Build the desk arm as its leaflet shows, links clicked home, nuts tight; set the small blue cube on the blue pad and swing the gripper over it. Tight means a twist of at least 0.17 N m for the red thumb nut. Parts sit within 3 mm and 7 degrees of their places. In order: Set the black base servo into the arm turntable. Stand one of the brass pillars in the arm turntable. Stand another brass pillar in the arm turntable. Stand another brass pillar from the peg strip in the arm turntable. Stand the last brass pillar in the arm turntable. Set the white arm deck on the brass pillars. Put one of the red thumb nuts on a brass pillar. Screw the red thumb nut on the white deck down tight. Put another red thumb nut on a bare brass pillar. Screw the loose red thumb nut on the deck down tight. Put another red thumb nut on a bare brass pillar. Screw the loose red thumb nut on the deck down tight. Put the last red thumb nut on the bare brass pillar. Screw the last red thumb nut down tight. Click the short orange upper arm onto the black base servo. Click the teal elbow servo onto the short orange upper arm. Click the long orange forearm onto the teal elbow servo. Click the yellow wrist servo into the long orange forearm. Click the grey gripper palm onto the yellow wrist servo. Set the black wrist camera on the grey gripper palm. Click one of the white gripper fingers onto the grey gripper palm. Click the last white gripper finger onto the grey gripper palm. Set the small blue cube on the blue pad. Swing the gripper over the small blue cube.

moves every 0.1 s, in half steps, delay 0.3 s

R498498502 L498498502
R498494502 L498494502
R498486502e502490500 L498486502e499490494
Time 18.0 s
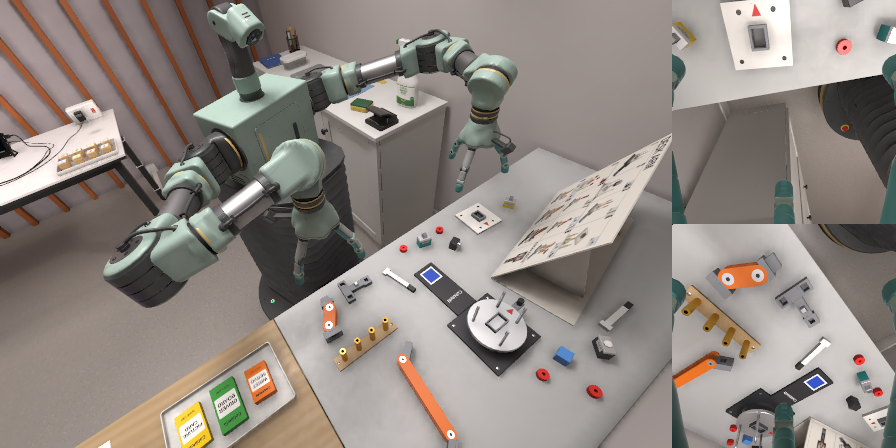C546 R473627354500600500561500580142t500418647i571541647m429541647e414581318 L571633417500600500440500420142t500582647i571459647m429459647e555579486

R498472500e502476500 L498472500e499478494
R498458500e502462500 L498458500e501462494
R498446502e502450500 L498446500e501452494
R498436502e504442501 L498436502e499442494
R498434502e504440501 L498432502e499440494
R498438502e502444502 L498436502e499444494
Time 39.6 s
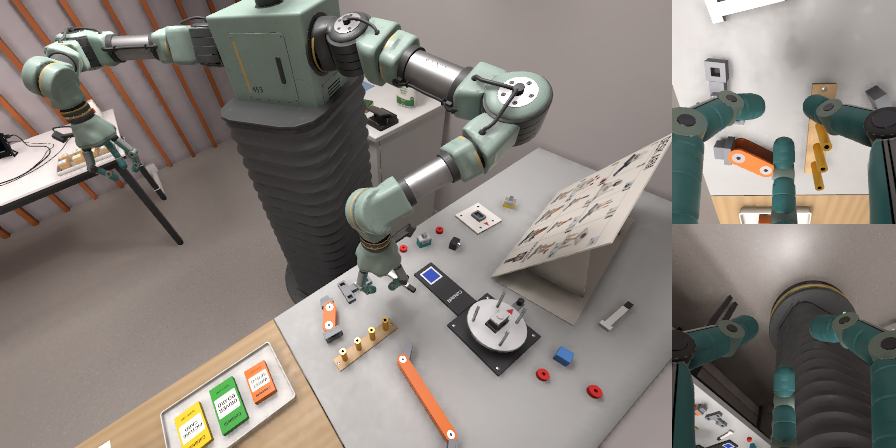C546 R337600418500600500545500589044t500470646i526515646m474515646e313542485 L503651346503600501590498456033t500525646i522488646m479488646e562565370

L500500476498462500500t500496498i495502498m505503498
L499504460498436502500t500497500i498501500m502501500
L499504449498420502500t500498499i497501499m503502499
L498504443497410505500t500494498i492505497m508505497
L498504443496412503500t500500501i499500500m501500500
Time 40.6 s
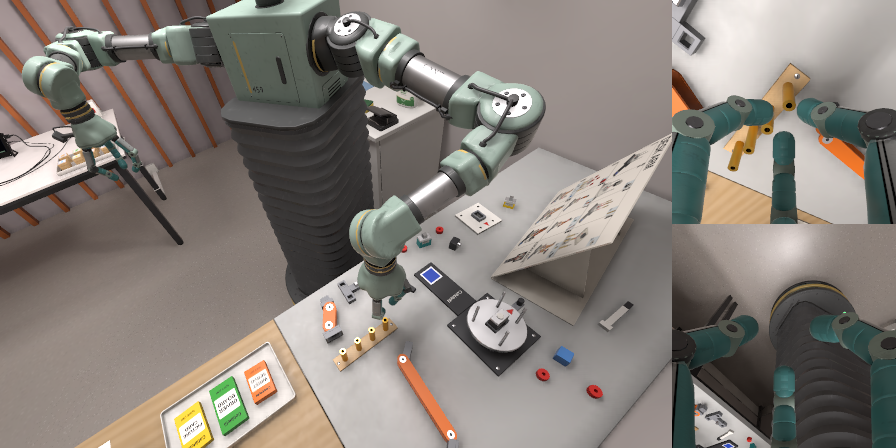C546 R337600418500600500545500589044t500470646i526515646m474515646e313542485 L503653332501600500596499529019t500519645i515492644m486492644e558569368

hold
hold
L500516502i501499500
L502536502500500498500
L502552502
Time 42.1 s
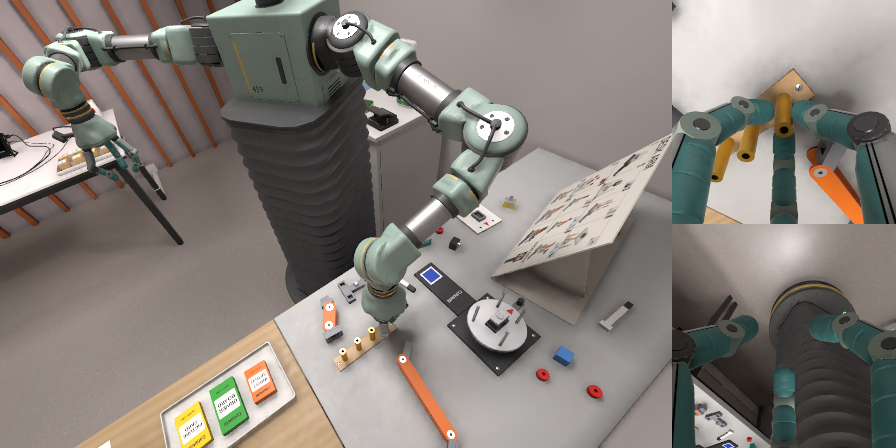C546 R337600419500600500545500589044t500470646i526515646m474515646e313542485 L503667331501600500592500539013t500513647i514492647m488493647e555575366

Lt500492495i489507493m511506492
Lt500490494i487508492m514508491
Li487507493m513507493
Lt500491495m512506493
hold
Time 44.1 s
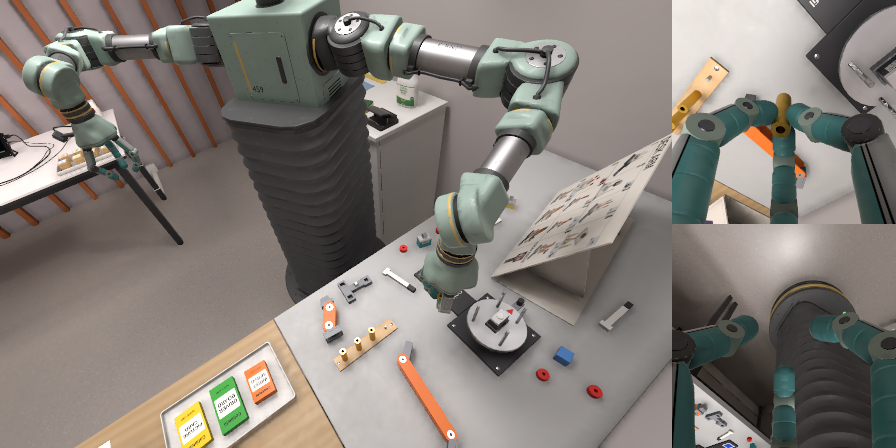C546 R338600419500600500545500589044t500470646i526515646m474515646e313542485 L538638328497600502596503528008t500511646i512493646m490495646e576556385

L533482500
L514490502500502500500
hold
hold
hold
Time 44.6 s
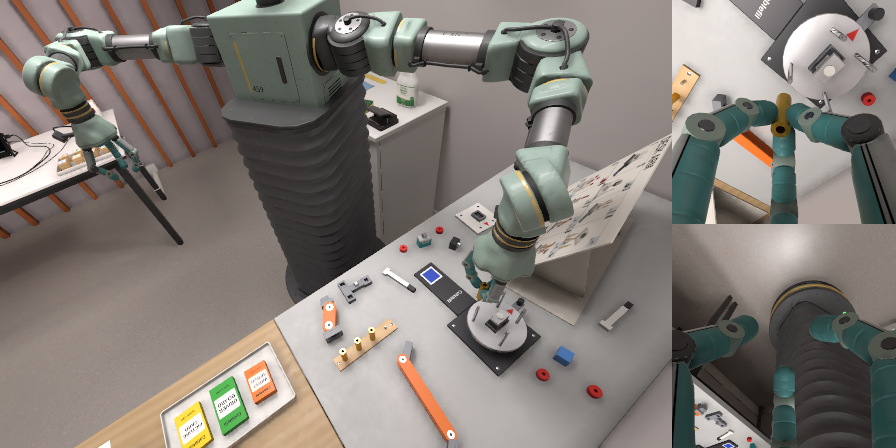C546 R338600418500600500545500589044t500470646i526515646m474515646e313542485 L552631328495600503597504524008t500511646i512493646m490495646e579554390

Lt500492496i487508492m512505493
hold
hold
hold
hold
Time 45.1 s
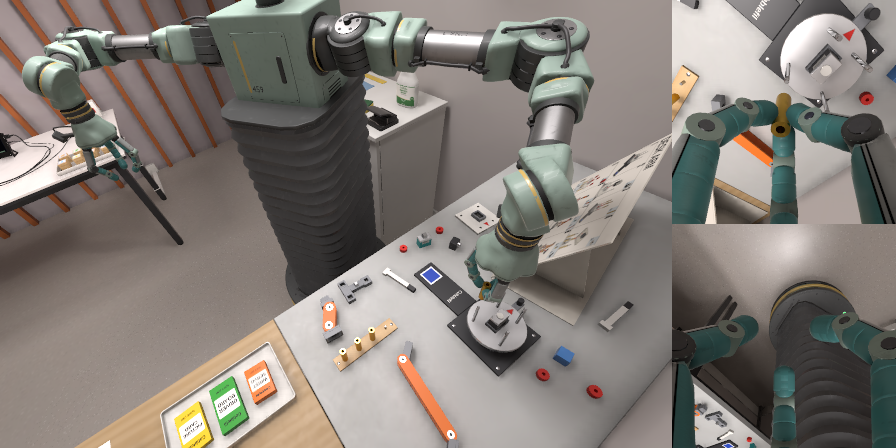C546 R338600418500600500545500589044t500470646i526515646m474515646e313542485 L552631327495600503597504523008t500511646i512494646m491494646e579554390

L499514504
L499530504
L501542504500498500500
L500540502
L500528502
hold
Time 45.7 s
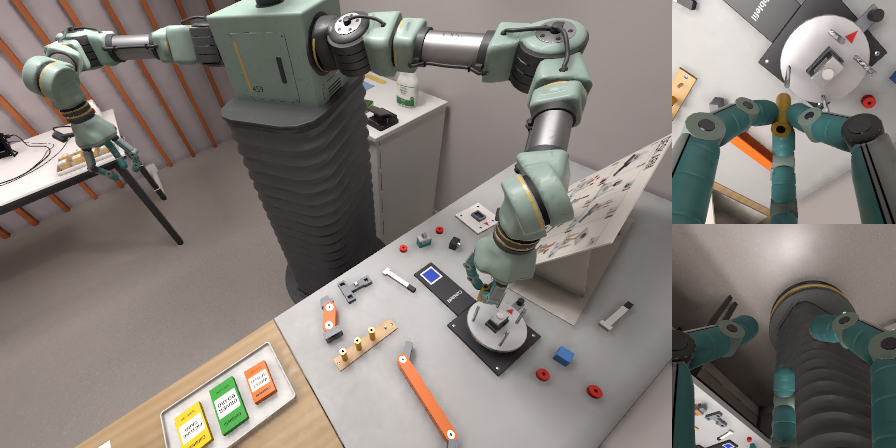C546 R338600418500600500545500589044t500470646i526515646m474515646e313542485 L552636328495600503597504523008t500511646i512494646m491494646e579554389

hold
hold
L501498504500500498500
L501502504501500496500t501492496i486507492m511505494
L500510502
L500516502
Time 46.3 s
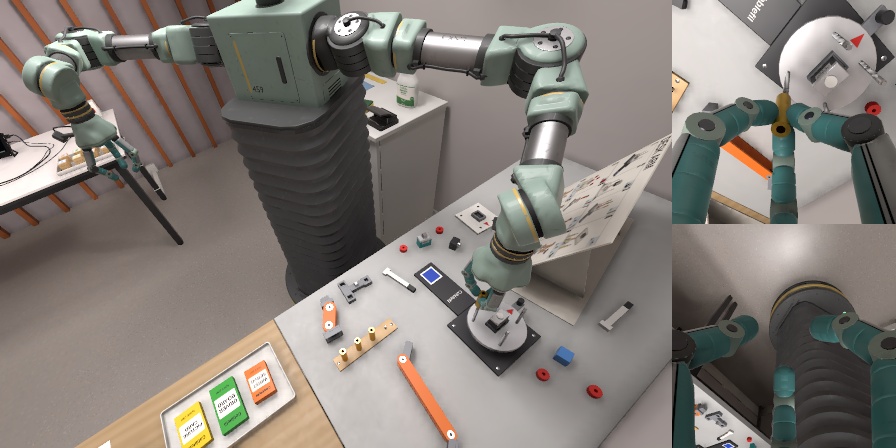C546 R338600418500600500545500589044t500470646i526515646m474515646e313542485 L552640328495600503597504524008t500511646i512494646m491494646e578555388

L500528502
L500540502
L498548502
L500552502
L498552502
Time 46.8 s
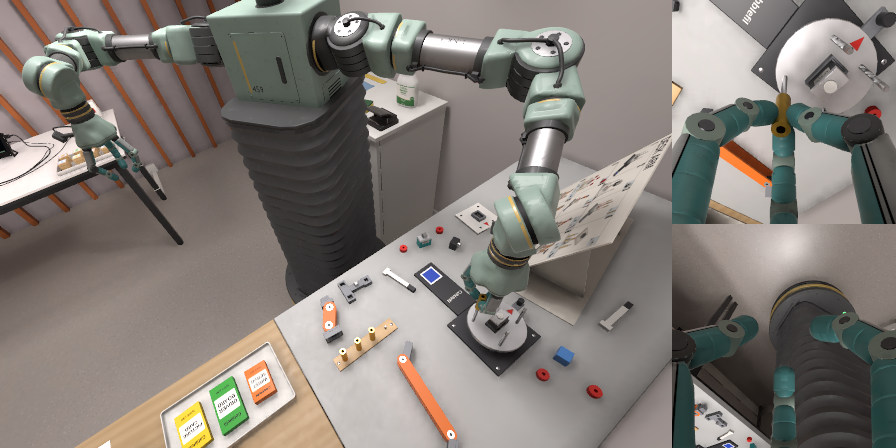C546 R337600418500600500545500589044t500470646i526515646m474515646e313542485 L552645328497600504597502524008t500511646i512494646m490494646e577557386

L501550504
L501538504
L498524502
L500510502
hold
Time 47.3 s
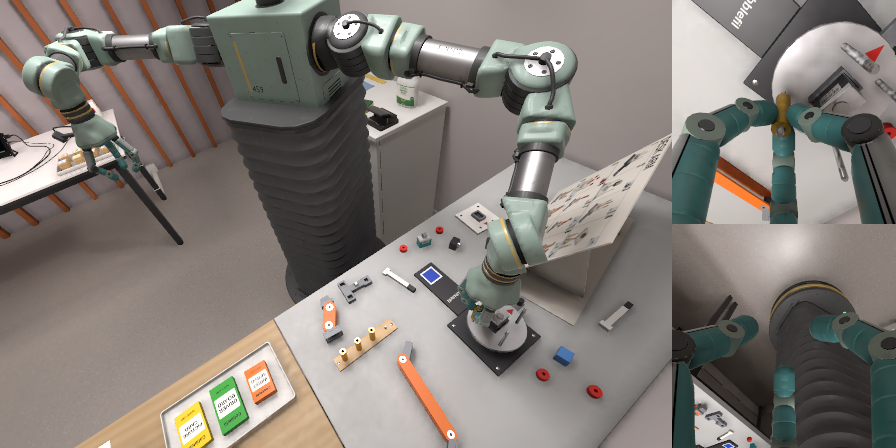C546 R338600418500600500545500589044t500470646i526515646m474515646e313542485 L552656328497600504597502524008t500511646i512493646m490494646e574561383

hold
Lt501495498i490505495m507503497
Lt500498499i497502498m503501499
Lt500501500i501500500m499500500
Lt500502500i502499500m498499500
Lt500503500i502498500m497498500
Lt500504500i503498500m497498500
Lt500505500i503498500m496497500
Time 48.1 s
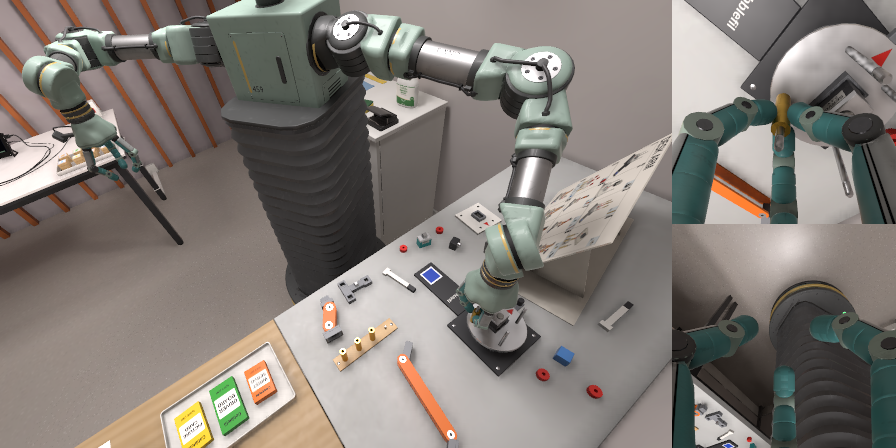C546 R337600418500600500545500589044t500470646i526515646m474515646e313542485 L552658328497600503597502524011t500512646i514493647m489494647e574562383

Lt500504500i501499500
hold
hold
L498494502m499500500
L500478502
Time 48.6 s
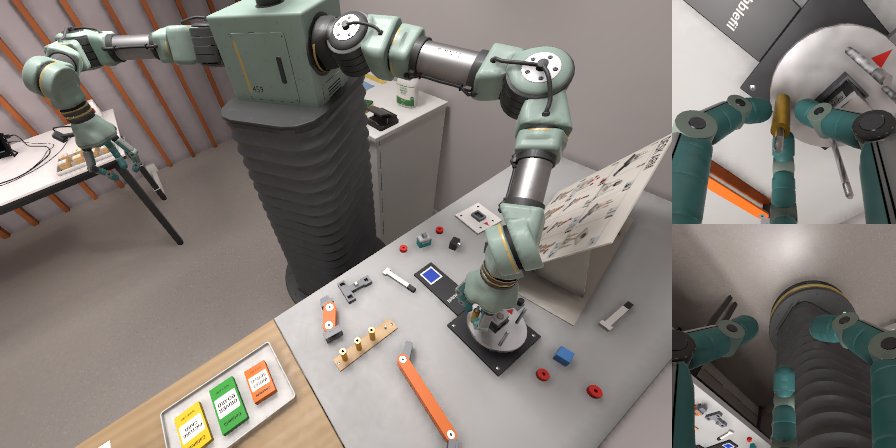C546 R338600418500600500545500589044t500470646i526515646m474515646e313542485 L552658328497600503597502524021t500518646i516490646m484490647e574562383

L498458502t500503500i502499500m497499500
L486436513
L466426526500498498500i502499500m498499500
L433434546500496498500
L407452561498492498500
L382470559498490498500
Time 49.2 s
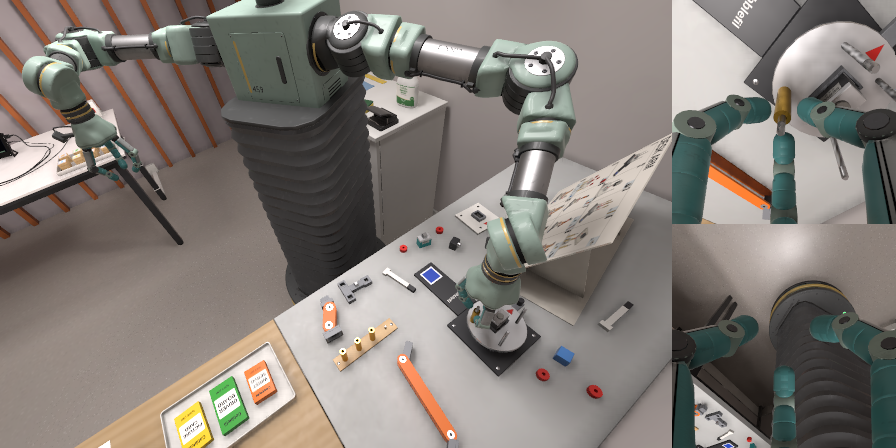C546 R338600418500600500545500589044t500470646i526515646m474515646e313542485 L551651328497600503597502524026t500521646i518490646m482490647e576558385

L370480547498490498500
L362490522500490498500e455526441
L360502502500490498500e436534424
L366516474498490498500
L377532458498490498500
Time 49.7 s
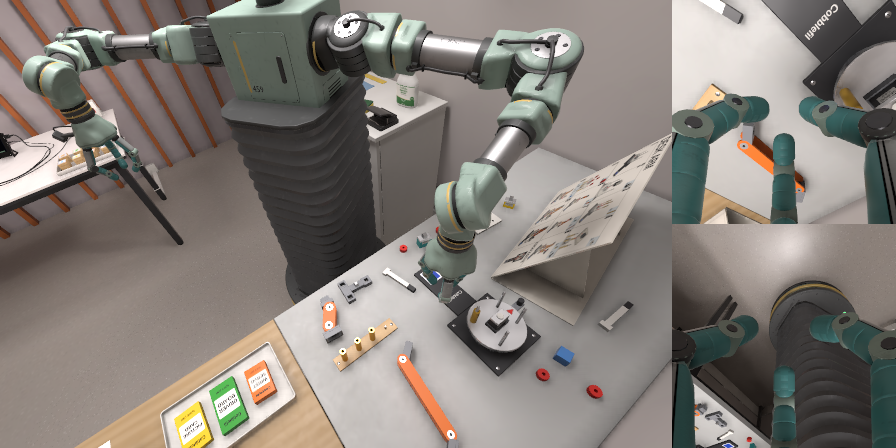C546 R337600419500600500545500589044t500470646i526515646m474515646e313542485 L529642338499600501595501530027t500521646i518489646m481489647e575559383

L398540449498490498500
L416542448
L438536456498494500500
L456526467
L477514482
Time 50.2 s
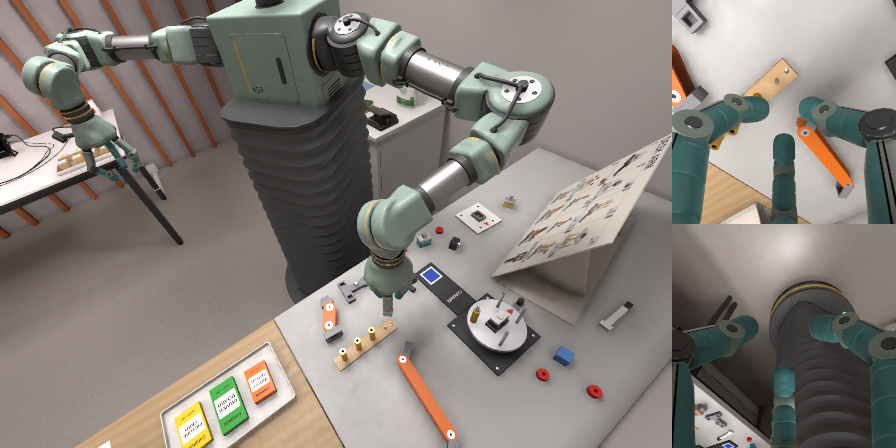C546 R337600418500600500545500589044t500470646i526515646m474515646e313542485 L502648331500600501593500537027t500521646i518489646m481489647e557568366

hold
hold
hold
L500516502
L500536502
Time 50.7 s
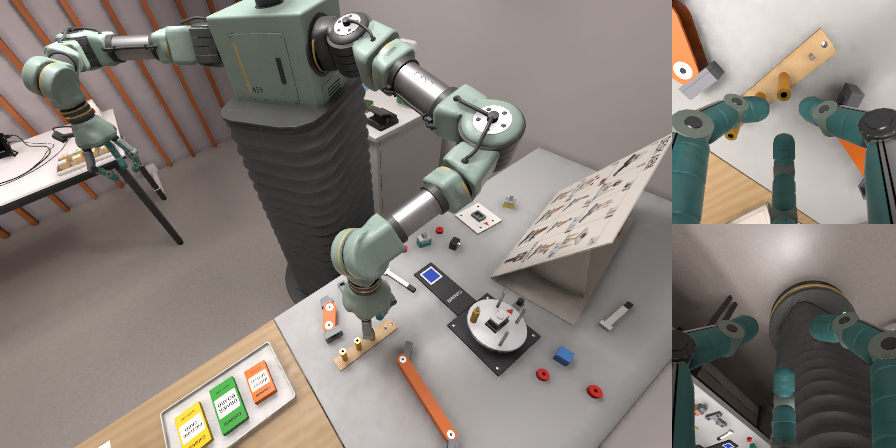C546 R337600419500600500545500589044t500470646i526515646m474515646e313542485 L495653325500600500592500539027t500521646i518489646m481489647e551571362

L500552502
L502554500
L502550502
L502544502t500496500i497502500m504502500
L500528502t500495500i496502500m505503500
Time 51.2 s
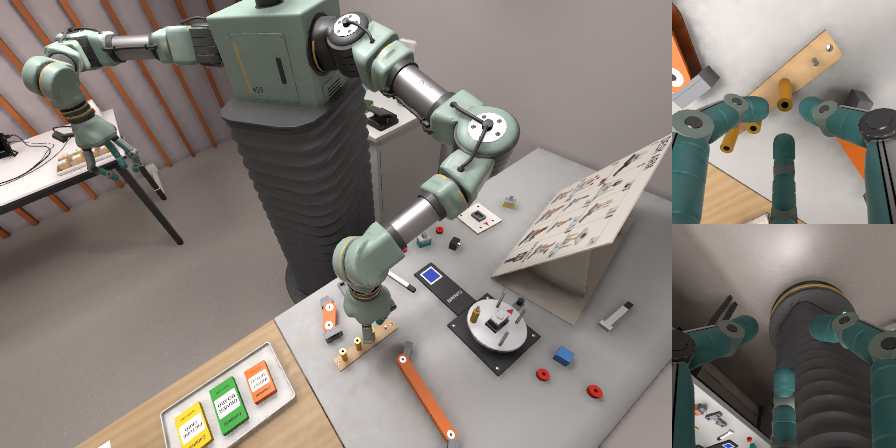C546 R337600419500600500545500589044t500470646i526515646m474515646e313542485 L495661325500600500592500539027t500521646i518489646m481489647e549575362

L500512502i496502500
Lt500495500i496503500m505503500
Lt500495500i496503500m505503500
Lt500495500i496503500m505503500
Lt500495500i495502500m505503500
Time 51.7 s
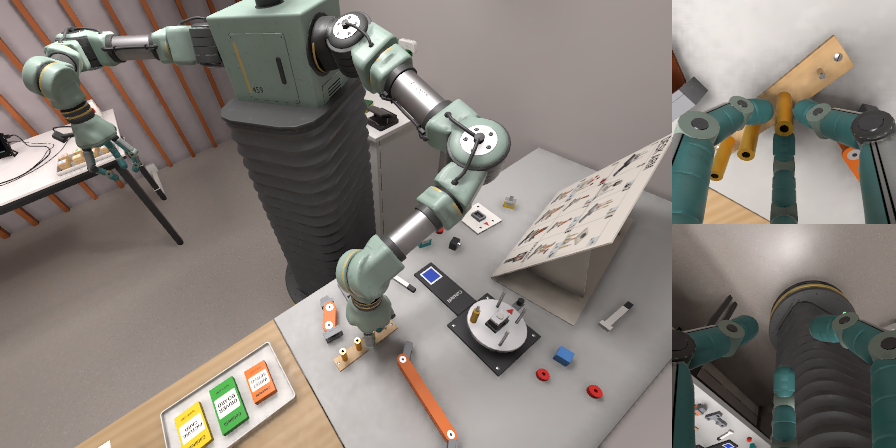C546 R337600419500600500545500589044t500470646i526515646m474515646e313542485 L495667325500600500592500539016t500516646i514492647m486492647e547579362

Lt500498499i497502498m504502498
Lt500495497i492504495m508505495
Lt500491494i488507492m513507491
Li487507493m513507492
Li488507493
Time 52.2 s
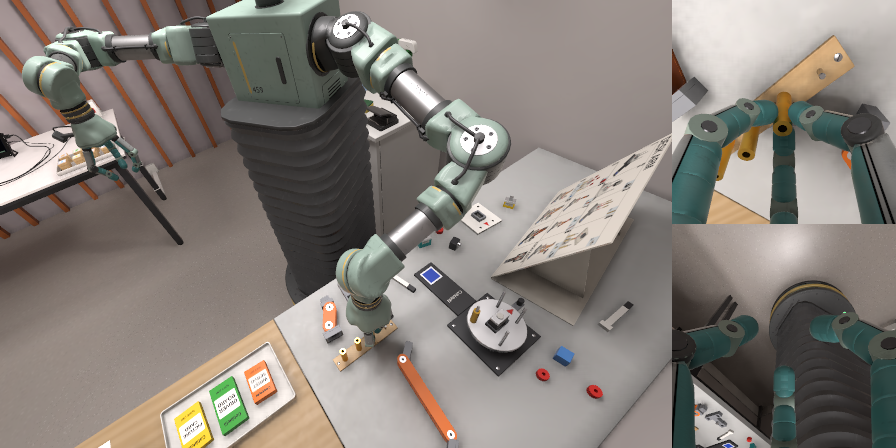C546 R337600419500600500545500589044t500470646i526515646m474515646e313542485 L495667325500600500592500539009t500513647i512494647m490494647e547579362

Lm512506493
hold
hold
L500474502
L506450501e507470495
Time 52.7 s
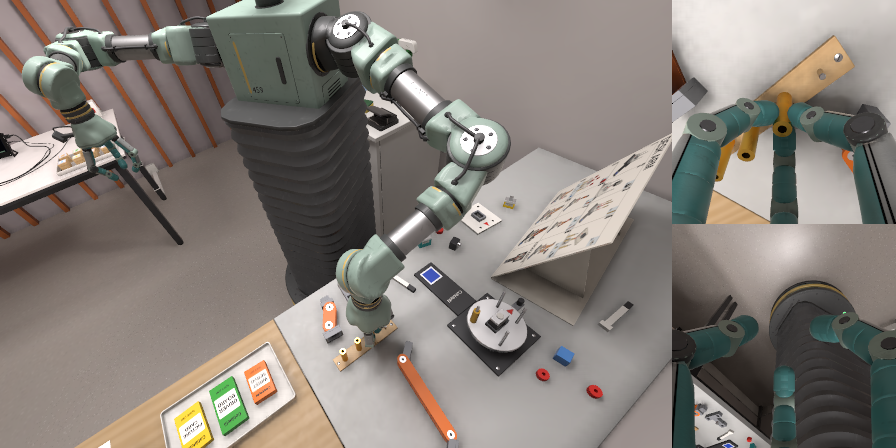C546 R337600419500600500545500589044t500470646i526515646m474515646e313542485 L495667325500600500592500539008t500512646i512494646m490495646e547579362

L526424496500504500500
L554414493500510500500
L591420486500520500500
L623430481502528502500
L644440475502532502500
L650444474502532502500
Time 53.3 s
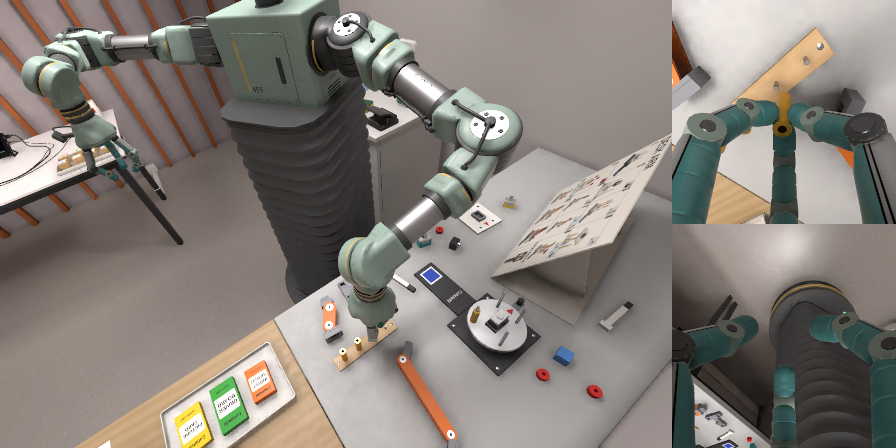C546 R337600418500600500545500589044t500470646i526515646m474515646e313542485 L500655324500600500594500535008t500512646i512494646m490495646e555569365

L650446474500532502500
L648444475500534502500
L647444473500534502500
L644446473502534502500
L630462478502530502500
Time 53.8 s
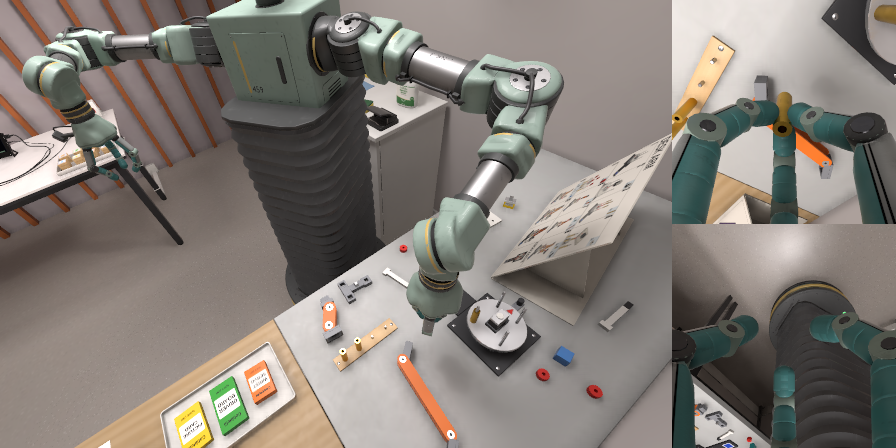C546 R338600419500600500545500589044t500470646i526515646m474515646e313542485 L531642319499600501599501513008t500512646i512494646m490495646e569560376

L607482484500524502500
L569512490500516500500
L534532496
L508530501
hold
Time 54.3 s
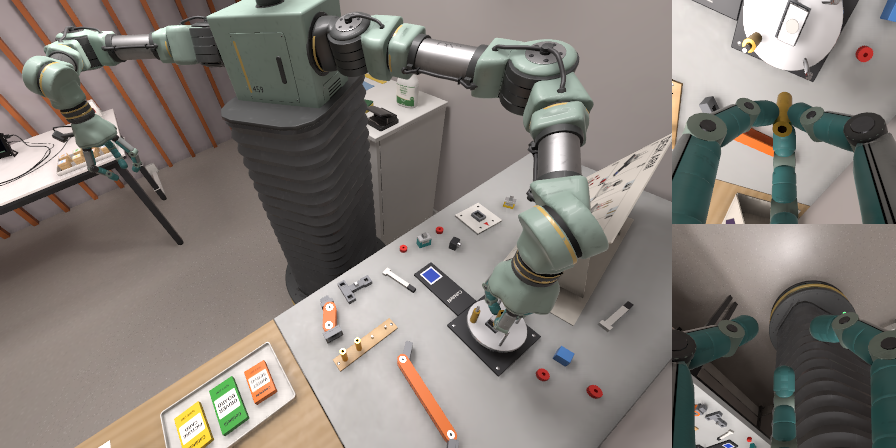C546 R338600418500600500545500589044t500470646i526515646m474515646e313542485 L559635314497600503600504491008t500512646i512494646m490495646e572558380

hold
hold
hold
L499500504498500500500t500492496i487507492m512505493
L498504502
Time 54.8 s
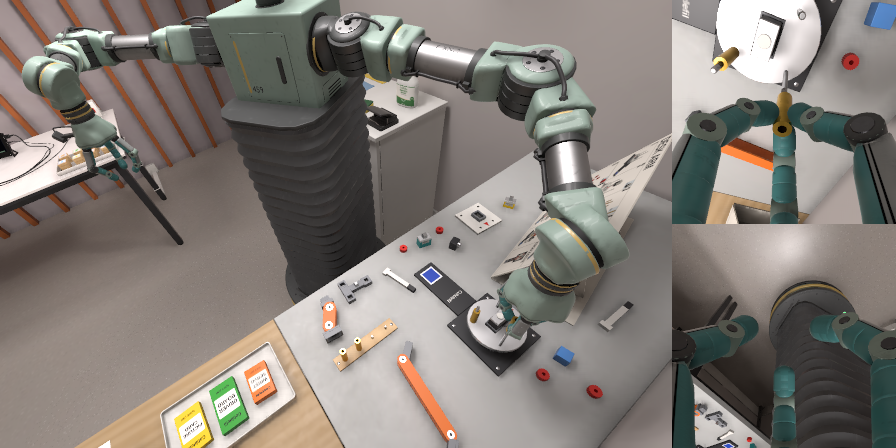C546 R338600418500600500545500589044t500470646i526515646m474515646e313542485 L561639313497600503599503489008t500512646i512494646m490495646e571559379

L498508502
L498514502
L498528502
L498540502
L498548502
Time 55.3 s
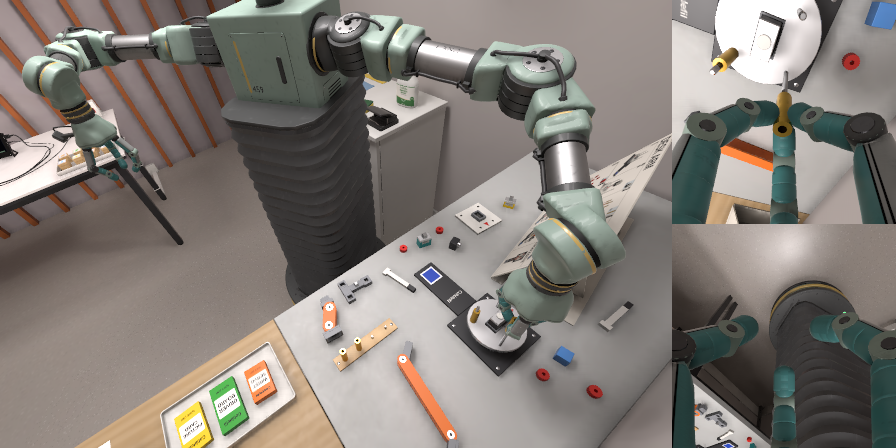C546 R338600418500600500545500589044t500470646i526515646m474515646e313542485 L561641313497600502599503489008t500512646i512494646m490495646e571560379

L500550502
L500552502
L500550502
L498538502
L498524502
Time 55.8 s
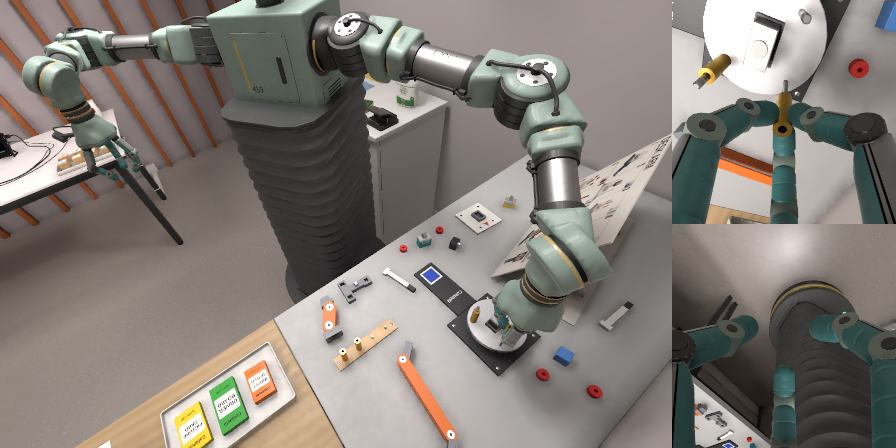C546 R338600418500600500545500589044t500470646i526515646m474515646e313542485 L561651313497600502599503489008t500512646i512494646m490495646e569564376

hold
hold
L498498502
hold
hold
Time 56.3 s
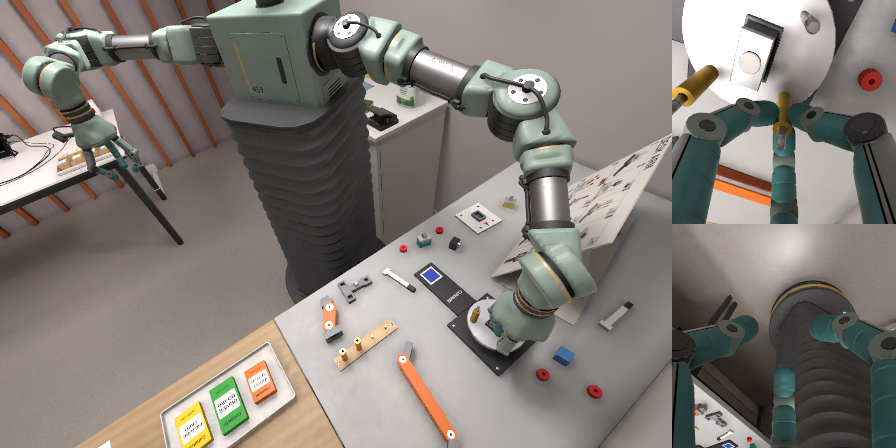C546 R338600418500600500545500589044t500470646i526515646m474515646e313542485 L561658313497600502599503489008t500512646i512494646m491495646e567567375

hold
Lt501494498i490506495m509504496
Lt500498499i497502498m503501498
Lt500501500i501500500m499500500
Lt500502500i502499500m498499500
Lt500503500i502498500m497498500
L501498504t500504500i503498500m497498500
hold
Lm497498500
L500492502t500501500i501499500m497498500
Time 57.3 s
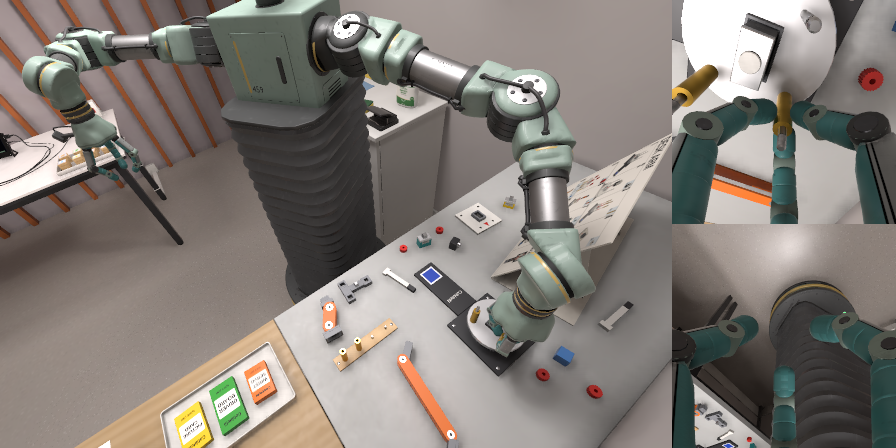C546 R338600418500600500545500589044t500470646i526515646m474515646e313542485 L561658313497600502599503489014t500515646i514493646m488493646e567567375

L500476502t500501500
L498454500500502500500t500504500i502498500m496498500
L482428503500508500500
L461414507500518500500m498499500
L425412511498536500500
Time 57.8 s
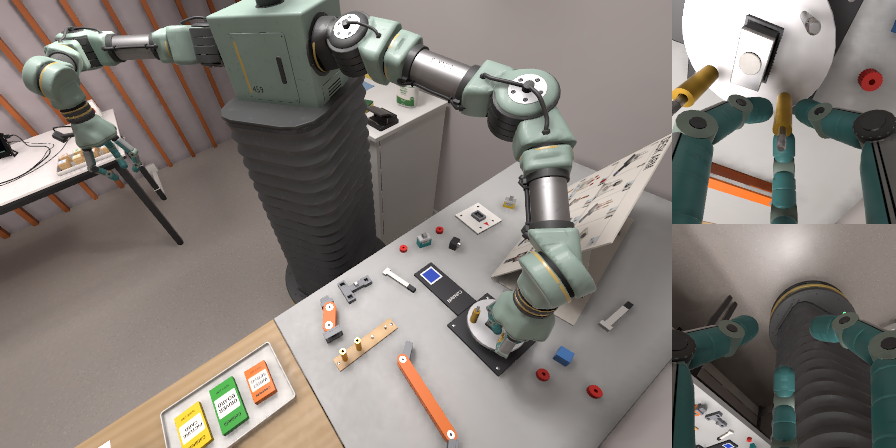C546 R338600418500600500545500589044t500470646i526515646m474515646e313542485 L561656313497600502599503489021t500518646i517491646m484491646e568565376

L396420512498550500500
L373434514498560500500e487480482
L361448516498564500500
L355466517498568498500
L353482517498570498500
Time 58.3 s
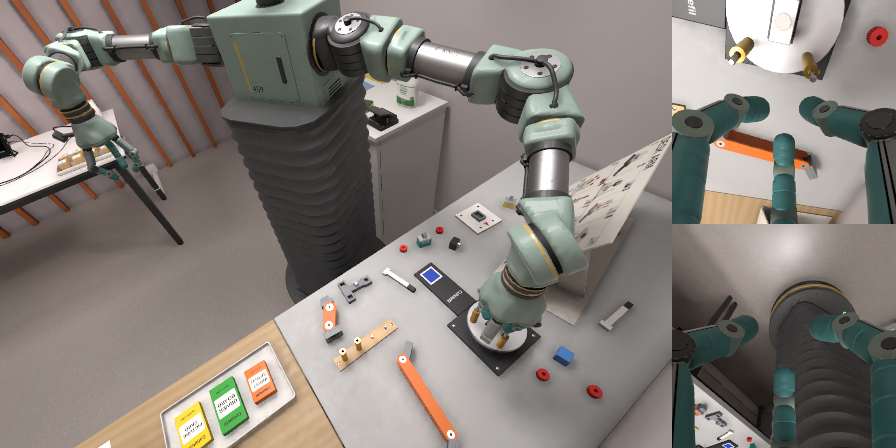C546 R338600419500600500545500589044t500470646i526515646m474515646e313542485 L548640314498600502594503467026t500522646i518490646m482490646e570559377

L355502517498570498500
L357520517498568500500
L363544518498564500500
L373562516498560500500
L389570513498552500500
